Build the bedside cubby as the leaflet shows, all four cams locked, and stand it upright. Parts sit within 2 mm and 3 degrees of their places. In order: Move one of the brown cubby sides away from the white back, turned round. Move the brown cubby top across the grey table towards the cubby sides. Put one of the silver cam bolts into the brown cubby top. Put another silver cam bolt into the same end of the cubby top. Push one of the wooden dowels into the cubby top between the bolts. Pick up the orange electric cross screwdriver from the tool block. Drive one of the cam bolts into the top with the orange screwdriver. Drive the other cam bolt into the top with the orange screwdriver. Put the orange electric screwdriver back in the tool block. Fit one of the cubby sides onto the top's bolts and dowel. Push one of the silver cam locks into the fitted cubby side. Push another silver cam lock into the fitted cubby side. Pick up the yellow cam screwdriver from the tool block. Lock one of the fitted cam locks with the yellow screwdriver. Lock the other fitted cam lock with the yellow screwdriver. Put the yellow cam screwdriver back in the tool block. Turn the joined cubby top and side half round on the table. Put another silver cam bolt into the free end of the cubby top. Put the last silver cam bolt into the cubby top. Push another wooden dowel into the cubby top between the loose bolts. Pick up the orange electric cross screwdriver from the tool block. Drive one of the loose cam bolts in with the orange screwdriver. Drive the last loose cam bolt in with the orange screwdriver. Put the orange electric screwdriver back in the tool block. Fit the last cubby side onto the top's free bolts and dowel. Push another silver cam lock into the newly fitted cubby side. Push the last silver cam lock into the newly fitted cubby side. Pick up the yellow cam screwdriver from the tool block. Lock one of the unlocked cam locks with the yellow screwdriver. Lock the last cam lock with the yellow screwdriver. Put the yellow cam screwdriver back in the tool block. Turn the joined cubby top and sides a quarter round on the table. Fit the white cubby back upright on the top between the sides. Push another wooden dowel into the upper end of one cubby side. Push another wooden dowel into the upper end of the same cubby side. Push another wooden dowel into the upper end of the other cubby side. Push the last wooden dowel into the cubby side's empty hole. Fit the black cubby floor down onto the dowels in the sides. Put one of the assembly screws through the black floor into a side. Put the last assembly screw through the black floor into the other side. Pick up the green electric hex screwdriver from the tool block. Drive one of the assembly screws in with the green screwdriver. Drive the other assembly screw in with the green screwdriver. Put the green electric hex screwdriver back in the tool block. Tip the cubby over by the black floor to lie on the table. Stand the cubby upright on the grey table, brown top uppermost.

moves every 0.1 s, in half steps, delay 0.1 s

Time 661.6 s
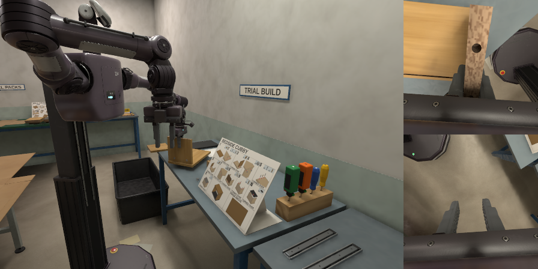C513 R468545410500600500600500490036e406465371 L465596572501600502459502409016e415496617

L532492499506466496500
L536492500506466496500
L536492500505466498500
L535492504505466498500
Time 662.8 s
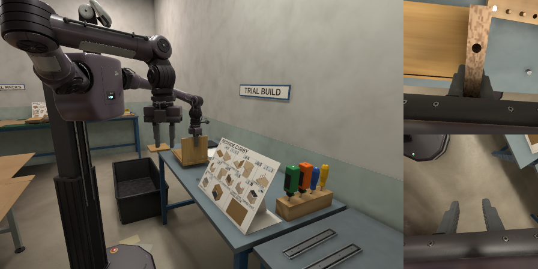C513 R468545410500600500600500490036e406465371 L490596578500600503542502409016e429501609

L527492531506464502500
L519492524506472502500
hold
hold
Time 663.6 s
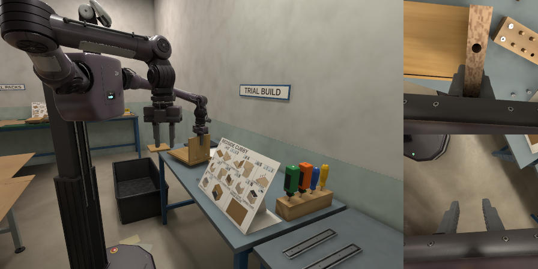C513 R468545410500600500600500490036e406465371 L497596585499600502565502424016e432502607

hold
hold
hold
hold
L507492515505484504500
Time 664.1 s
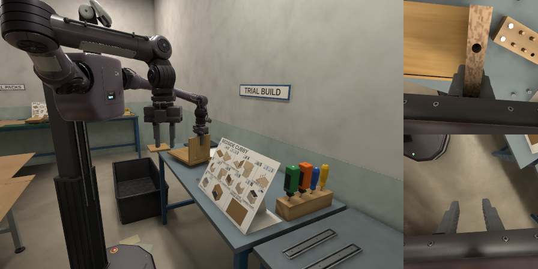C513 R468545411500600500600500490036e406465371 L497596585498600502564503423016e432502607

L519492530505468504500e516498485
Re508500503 L520492539506464502500e516498485
L518490543506466502500e514500484
Re508492503 L514490543505466504500e520500480
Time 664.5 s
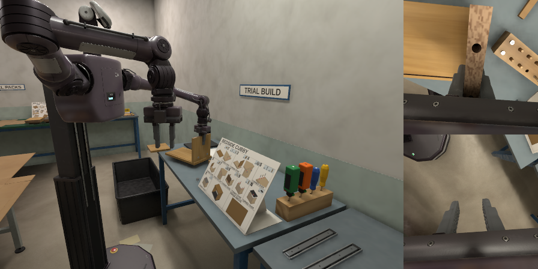C513 R468545410500600500600500490036e406466371 L501596591498600501578502438016e434502606

L513492541505464504500e521504478
L511490540505464504500e521502478
L507492545505464504500e521504478
L503490546504466506500e520500475
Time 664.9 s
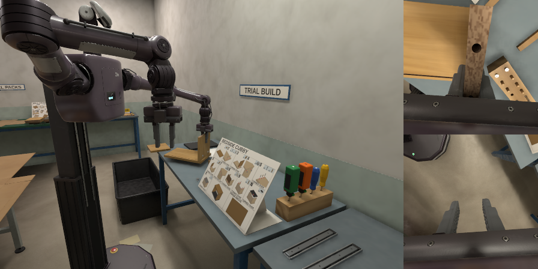C513 R468545411500600500600500490036e406466371 L505597601498600501592502462016e436503604

L498492546502466505500e520502475
L497490548502466505500e522502474
Re508490501 L496490547502466507500e526502469
L493490542502468507500e525504471
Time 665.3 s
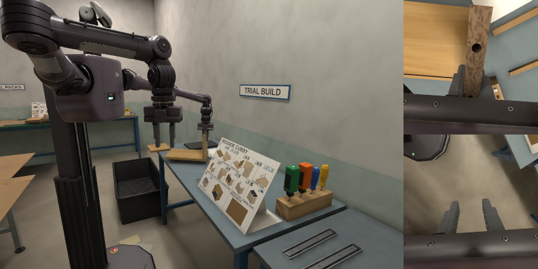C513 R468545411500600500600500490036e406466371 L506597612498600501599502489016e437503603

Re511492500 L490492535502472507500e521502471
L486490533502474505500e518504473
L481490529500476506500e519502471
Re511496500 L478494530500476506500e522506468
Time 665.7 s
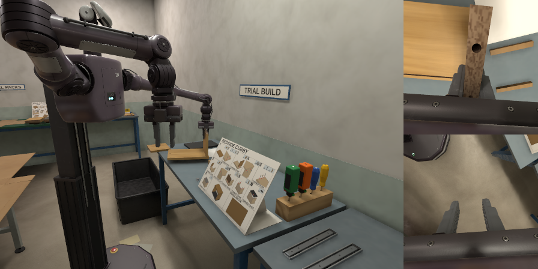C513 R469544411500600500600500490036e406465371 L506596621499600501599501512016e439504601

L483488528500476506500e528502465
Re511492500 L478494526499476508500e535502457
L480492527500476506500e541506445
L484498515501482504500e537510445
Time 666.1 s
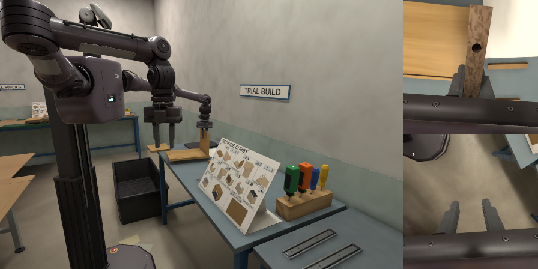C513 R468545411500600500600500490036e406466371 L504597629497600500595502532016e442504598

L479508505502490507500e525516456
L480512497e513516471
L477514492e504514484
L474514489499500504500e490506505
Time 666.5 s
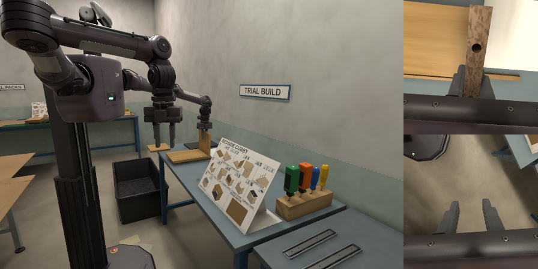C513 R468545410500600500600500490036e406465371 L504600633498600501591502541016e447507591

L476504489499500502500e481496518
L479496488e489498507
Re511496500 Le502506490
Le506508483
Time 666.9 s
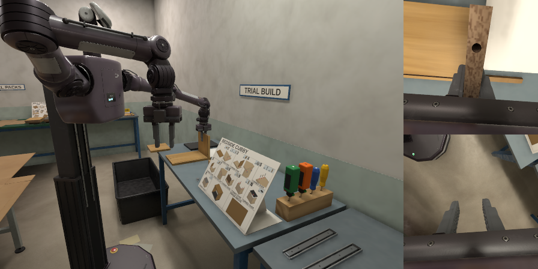C513 R468545411500600500600500490036e406466371 L503603633500600500591500541016e443506596

Le507508481
hold
hold
L486500491498498499528
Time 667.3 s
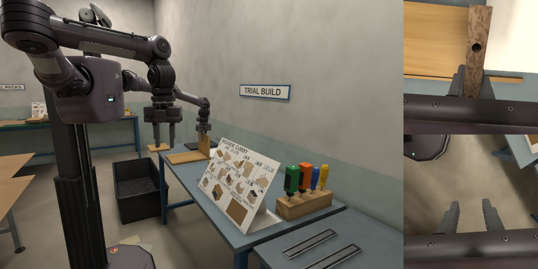C513 R468545410500600500600500490036e406465371 L503603633499600501592500540016e443506597

hold
hold
hold
hold
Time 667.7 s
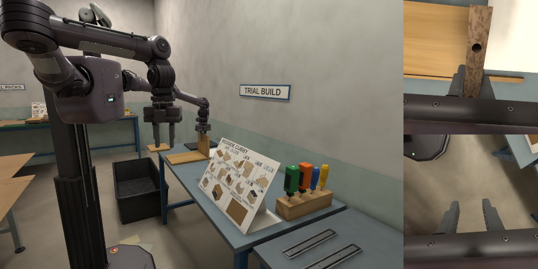C513 R468545410500600500600500490036e406465371 L502603633500600500591500541016e441506599

hold
hold
hold
L494494498
L494484498
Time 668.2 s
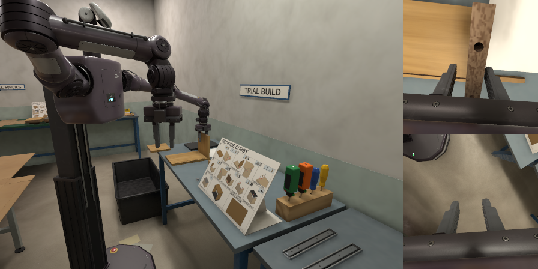C513 R468545410500600500600500490036e406465371 L502604632500600500591500541044e441506598

L497468497
L495452496
L494438498
L494432498
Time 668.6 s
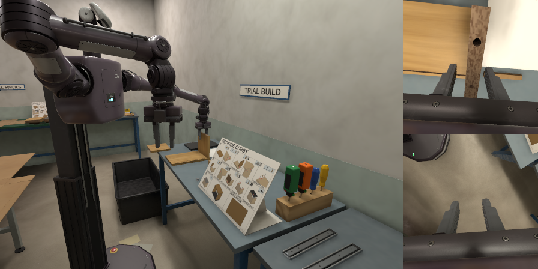C513 R468545410500600500600500490036e406465371 L502598632500600500591500541044e439502602

L495434496
L495448496
L497464497
L497480497
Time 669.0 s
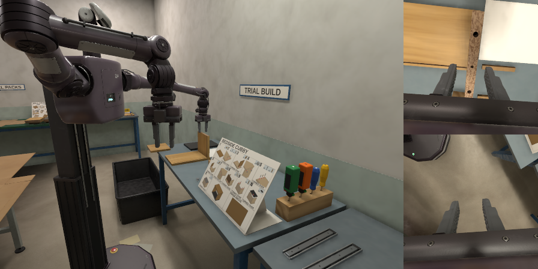C513 R468545410500600500600500490036e406465371 L502584632500600500591500541044e435496606

hold
hold
hold
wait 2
L496496494
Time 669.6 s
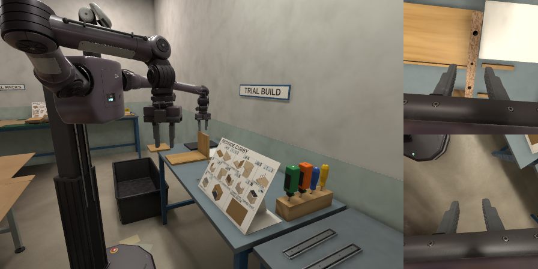C513 R468545410500600500600500490036e406465371 L502582632500600500591500541044e435495606

hold
hold
hold
Re508488501 L498480489500502500478e503484497
L501468473e503474499
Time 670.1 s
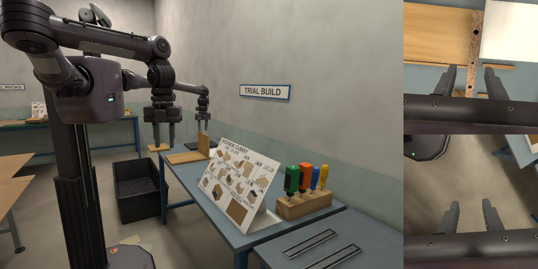C513 R468545410500600500600500490036e406465371 L502582632500600500591500541044e435495606

L509478441501506498500e499474502
L514496414502508501500e506484496
L517504400500510500500
L517508400500510500500
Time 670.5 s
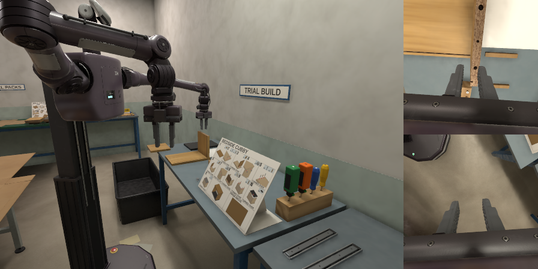C513 R468545411500600500600500490036e406464371 L504578621500600500593500537022e434489607

L521508401500510500500
L519512402500510500500
L517512400498510499500
L517512400498510499500
